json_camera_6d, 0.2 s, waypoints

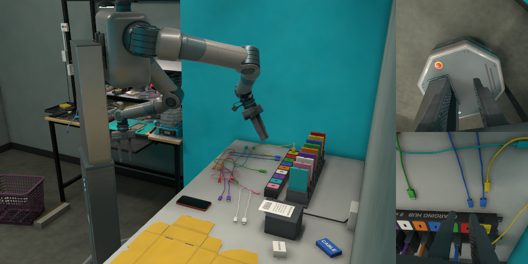R 335 26 1848, 42 91 3, 57 -28 77, 24. L -412 158 2088, 6 99 12, 97 -9 24, 40. Base. Camera 1605, 0 -94 -35
{"right": {"position": [0.335, 0.026, 1.848], "rotation": [-0.706, 0.307, 0.638, 0.571, -0.285, 0.770], "gripper": 0.024}, "left": {"position": [-0.412, 0.158, 2.088], "rotation": [-0.250, -0.105, 0.962, 0.966, -0.089, 0.241], "gripper": 0.040}, "base": [0.000, 0.000, 0.000]}

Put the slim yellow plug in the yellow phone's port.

{"right": {"position": [0.322, 0.029, 1.908], "rotation": [-0.620, 0.569, 0.540, 0.451, -0.305, 0.839], "gripper": 0.024}, "left": {"position": [-0.412, 0.158, 2.089], "rotation": [-0.250, -0.104, 0.963, 0.966, -0.090, 0.241], "gripper": 0.040}, "base": [0.000, 0.000, 0.000]}
